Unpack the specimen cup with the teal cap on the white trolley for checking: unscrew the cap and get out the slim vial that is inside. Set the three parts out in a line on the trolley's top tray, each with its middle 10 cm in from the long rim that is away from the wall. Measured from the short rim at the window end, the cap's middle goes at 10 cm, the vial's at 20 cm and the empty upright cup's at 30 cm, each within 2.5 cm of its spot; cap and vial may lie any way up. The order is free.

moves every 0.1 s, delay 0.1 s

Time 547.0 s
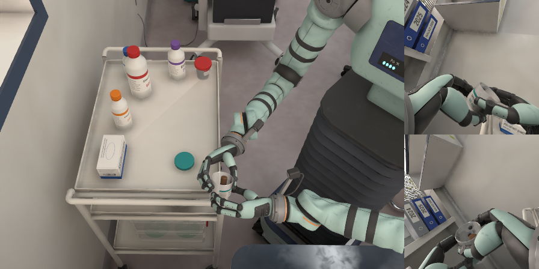C555 R512682339511503401402482489038t513514604i517563605m503566605e571700444 L512687337423524558563537568038t512489604i519439605m504439605e624663301

Lt502488499i500508499m500504499
Lt500501500i500499500m500499500
Lt500501500m500499500
Lt500501500i500498500m500498500
Lt500501500i500498500m500498500
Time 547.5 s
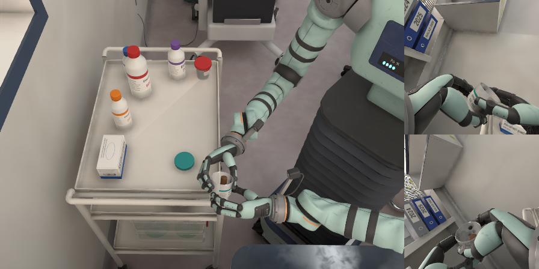C555 R512682339511503401402482489038t513514604i517563605m503566605e571700445 L512687336423524558563537568042t511492604i519437606m504437605e624663301

Rt501525493i501483496m500491497 Lt500503500i500495500m500496500
Rt501521495i501486498m500492498 Lt501506500i499491500m500491500
Lt501506500i499489500m500489500
Lt501503500
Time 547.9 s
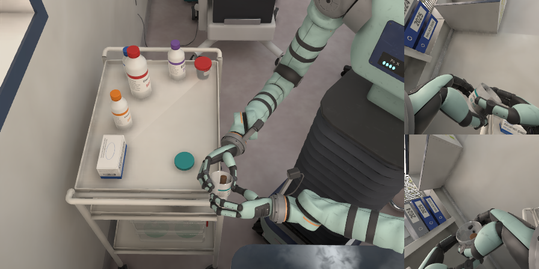C555 R512682339511503401402482489037t513515604i518563605m504566605e571700444 L512687336422524558563537568054t512496605i518430606m504430605e624663301

Lt501500500
L507496496
L516494490
R500499508501500500500 L526490485
